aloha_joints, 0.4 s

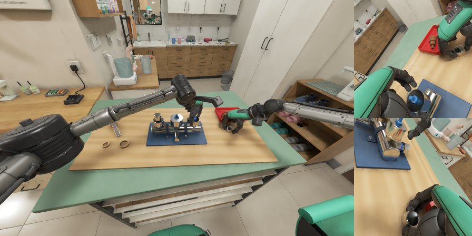R joints 114 84 -127 103 103 -36 -25, 478 -368 895, 1 0 -100, 83 56 1, 27, tips 15 23 125, 24 64 126, 7 65 126, -10 40 66, -21 39 60. L joints 82 4 -78 83 52 -68 41, 501 -178 976, 0 -3 -100, -79 62 -2, 56, tips 15 -11 125, 24 -82 126, 6 -82 126, -10 -40 61, -22 -40 55. Torso joints 272. Base. Head -11 36. Camera 127 -17 1333, 73 -16 -67, -19 -98 2
[1.427, 0.070, -1.368, 1.448, 0.900, -1.192, 0.723, 0.58, 0.015, -0.011, 0.125, 0.024, -0.082, 0.126, 0.006, -0.082, 0.126, -0.010, -0.040, 0.061, -0.022, -0.040, 0.055, 1.997, 1.472, -2.216, 1.799, 1.795, -0.633, -0.441, 0.28, 0.015, 0.023, 0.125, 0.024, 0.064, 0.126, 0.007, 0.065, 0.126, -0.010, 0.040, 0.066, -0.021, 0.039, 0.060, 0.272, 0.000, 0.000, 0.000, -0.197, 0.635]

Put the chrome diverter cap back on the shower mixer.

[1.526, 0.091, -1.292, 1.464, 1.007, -1.278, 0.677, 0.59, 0.015, -0.010, 0.125, 0.024, -0.082, 0.126, 0.006, -0.082, 0.125, -0.010, -0.040, 0.065, -0.021, -0.039, 0.059, 1.996, 1.471, -2.216, 1.799, 1.795, -0.632, -0.441, 0.09, 0.018, 0.055, 0.114, 0.021, 0.047, 0.120, 0.006, 0.052, 0.120, -0.010, 0.040, 0.063, -0.020, 0.039, 0.057, 0.272, 0.000, 0.000, 0.000, -0.196, 0.635]
